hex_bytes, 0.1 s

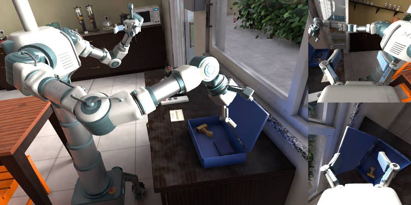R 244 390 550, 59 81 6, -65 52 -56, 96. L -165 169 1019, -20 7 -98, -98 -9 19, 96. Camera 582, -6 50 86, 99 12 0

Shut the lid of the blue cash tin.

8377AF8268067FC8A8006800800800800800800000
